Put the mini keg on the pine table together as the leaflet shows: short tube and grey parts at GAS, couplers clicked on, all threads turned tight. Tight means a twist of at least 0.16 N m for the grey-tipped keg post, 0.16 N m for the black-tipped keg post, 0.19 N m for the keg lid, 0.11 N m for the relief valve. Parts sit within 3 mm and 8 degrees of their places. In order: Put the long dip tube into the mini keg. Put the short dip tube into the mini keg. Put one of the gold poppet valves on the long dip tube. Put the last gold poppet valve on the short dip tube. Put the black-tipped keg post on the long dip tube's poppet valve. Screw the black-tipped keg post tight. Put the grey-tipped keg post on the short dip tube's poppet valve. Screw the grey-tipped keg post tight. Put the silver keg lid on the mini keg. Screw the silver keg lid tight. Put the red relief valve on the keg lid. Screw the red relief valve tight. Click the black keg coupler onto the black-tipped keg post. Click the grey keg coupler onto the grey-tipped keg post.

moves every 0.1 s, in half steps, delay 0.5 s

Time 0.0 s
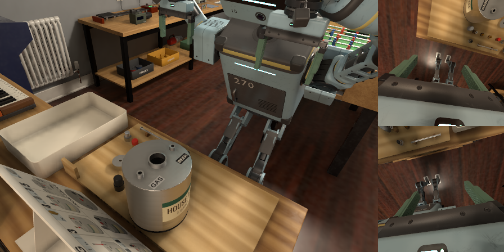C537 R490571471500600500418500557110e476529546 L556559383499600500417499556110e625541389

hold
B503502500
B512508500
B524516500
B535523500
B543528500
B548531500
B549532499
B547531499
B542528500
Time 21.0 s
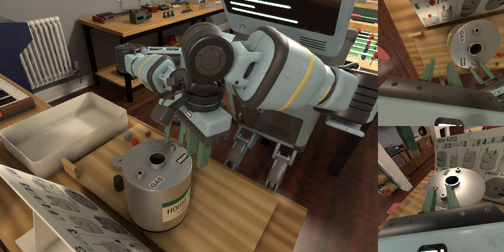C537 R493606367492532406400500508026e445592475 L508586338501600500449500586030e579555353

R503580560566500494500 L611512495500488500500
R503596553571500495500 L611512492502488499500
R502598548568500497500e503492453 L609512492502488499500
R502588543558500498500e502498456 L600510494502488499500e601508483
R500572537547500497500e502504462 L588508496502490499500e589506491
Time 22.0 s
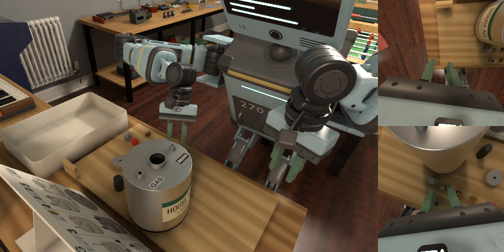C537 R495632393498594466400500507030e446581470 L556591335499600500436500577030e631556331

hold
R499500498
hold
hold
hold
R502516493
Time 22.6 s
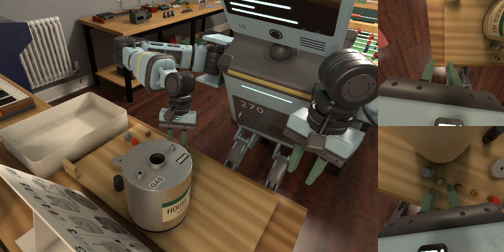C537 R495636395498597474400500507030e446582468 L561592334499600499436500576030e637557331

R502530487
R501536483
R500536484
R501534489
R501526492
R500516497
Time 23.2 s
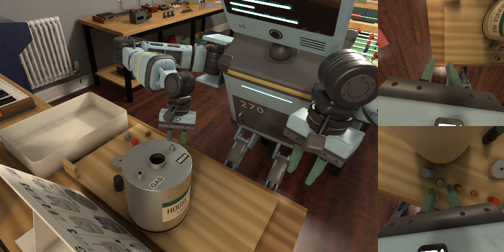C537 R495639394498597474400500507030e446584466 L561592334499600499436500576030e637557331

hold
R500500500
R500498500500502500470
hold
R500500500500500500500
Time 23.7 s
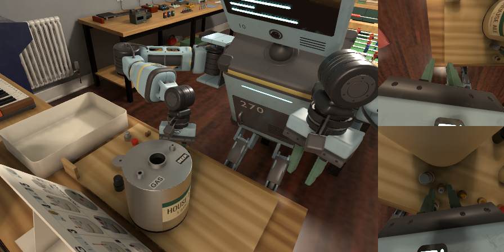C537 R495647391498597474400500507030e447588464 L561592334499600499436500576030e637557331

hold
hold
hold
R500480500
R500460500
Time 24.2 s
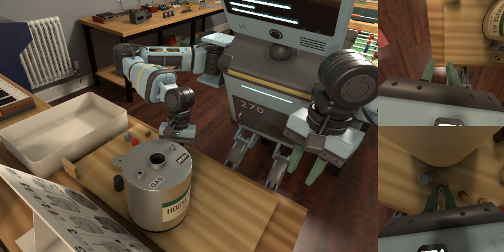C537 R495647391498597474400500508014e447588464 L561592334499600499436500576030e637557331

R500446500e503468500
R499440498500502500500e503464500
R496424493500508500500e506460495
R494410487500510500500e508456491
R494402484500512500500e511448488
R494398484501512502500
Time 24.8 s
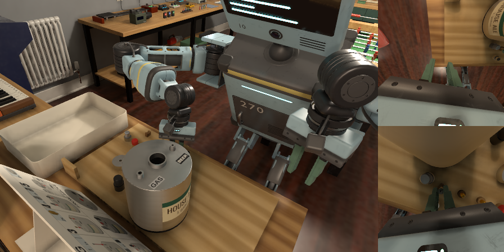C537 R495642391498597474400500508014e447584464 L561592334499600499436500576030e637557331

R490396479501514502500
R487400472500514500500
R483410455500516500500
R477422438500516500500
R471442422500516500500e530466446
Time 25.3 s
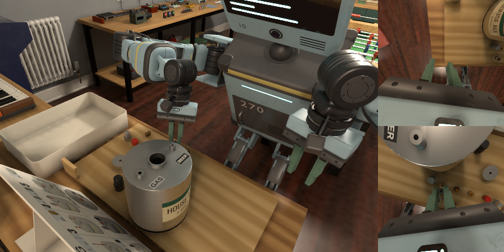C537 R494619388496597474401500516014e449572462 L561592334500600499436500576030e637557331

R466466411500516500500e532476442
R462484402498514501500e534488435
R460498400498512501500e535498433
R464506405498512501500
R468508412498512501500
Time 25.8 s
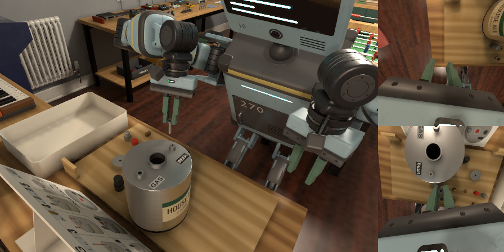C537 R489594376493597476404500529014e455561451 L561592334500600499436500576030e637557331

R476512434498508501500
R482514457498506501500
R489510481
hold
R500502500
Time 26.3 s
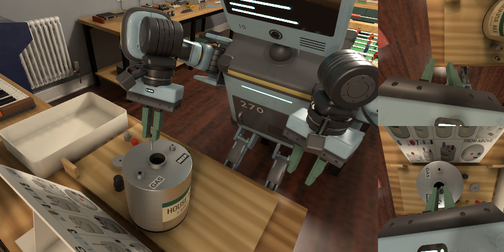C537 R479592351490597478409500541014e465560433 L561592334500600499436500576030e637557331

hold
hold
hold
hold
hold
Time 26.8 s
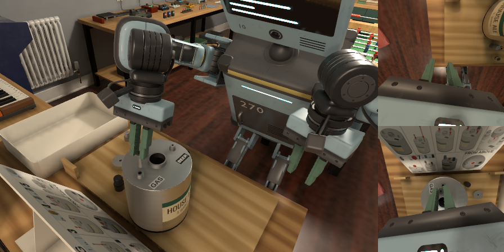C537 R476594344488597477411500545014e468561429 L561592334499600499436500576030e637557331

hold
R497510500
R496518501
R496522501
R497520500
R500516500
R500512500
R500508500
R500508500
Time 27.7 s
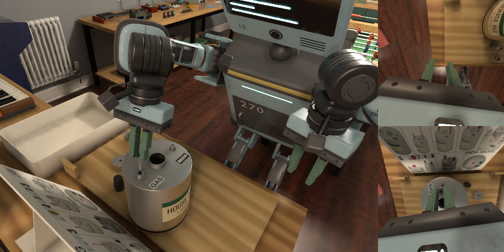C537 R476597344488597477410500545014e467563429 L561592334499600499436500576030e637557331

hold
hold
hold
R500516500
R500532500
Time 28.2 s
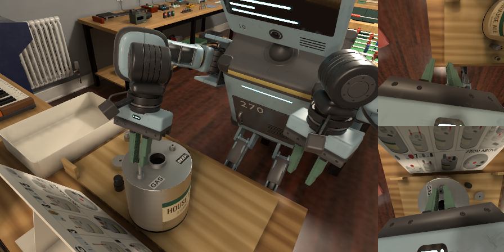C537 R475600344488597477410500545014e466564430 L561592334499600499436500576030e637557331

R500538500
R500530500
R500518500
R500508500499500498512
hold
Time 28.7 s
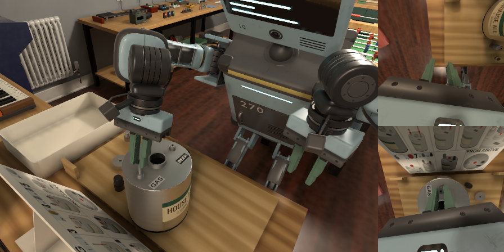C537 R475603344488597478411500545014e465566430 L561592334499600499436500576030e637557331

hold
hold
hold
hold
R502486514503500500500
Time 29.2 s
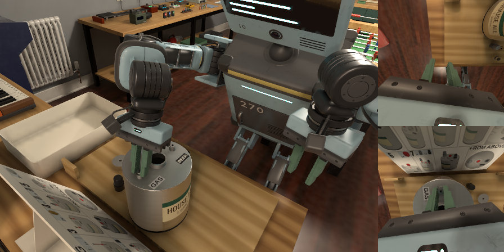C537 R475608344489597477411500545022e464569430 L561592334499600499436500576030e637557331

R503476534
R506478569504502499500
R509490597507506496500e463486568
R510496612509506495500
R512502613509506495500
R512516613512506495500
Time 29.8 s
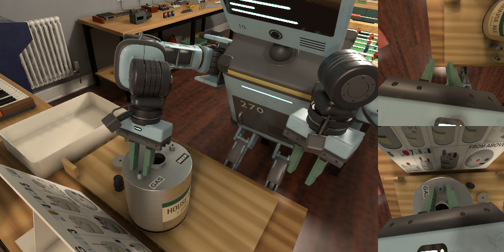C537 R476606347489597478410500545026e463567432 L561592334499600499436500576030e637557331

R511532609512506495500
R510554599512506493500
R510574583512506493500e477534559
R507592567512506493500e482538547
R505598553512506493500e486540536 L500500500
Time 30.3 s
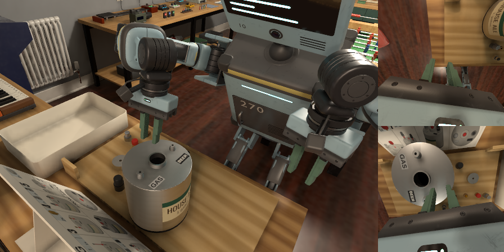C537 R479605375491599485413500549026e453566452 L561592334499600499436500576030e637557331

R505596540510506494500
R505586530509504495500
R503566519505504496500
R501542510503502497500
R501520504
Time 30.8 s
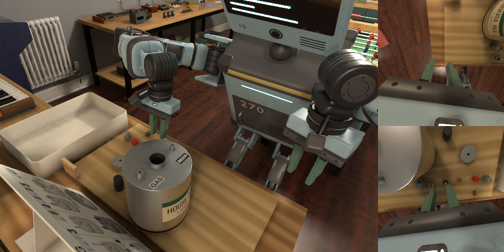C537 R481626396497600495416500554026e447576466 L561592334499600499436500576030e637557331

hold
hold
hold
hold
hold
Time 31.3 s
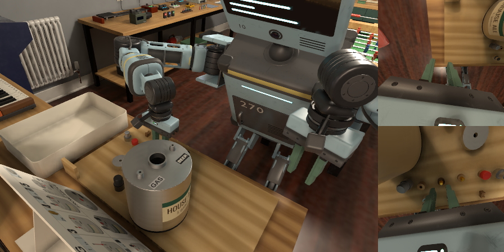C537 R482641401500600500417500556026e446583469 L561592334499600499436500576030e637557331

hold
R500516500
R500532500499502498500
R500542503
R498540501
R501536502e500508497
R502528499
R502514499
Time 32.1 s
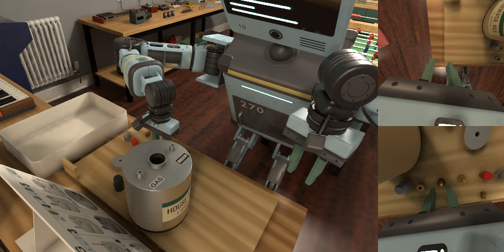C537 R482644401500600500417500556026e446585469 L561592334499600499436500576030e637557331

hold
R500500500
R500500500500500500474
hold
hold
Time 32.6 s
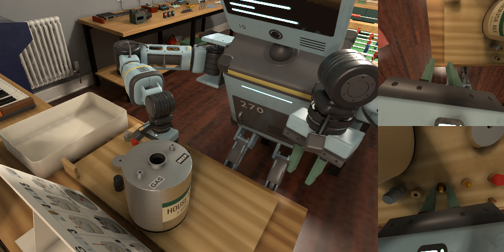C537 R482652401500600500418500557026e446587468 L561592334499600499436500576030e637557331

hold
hold
hold
hold
hold
R502478499
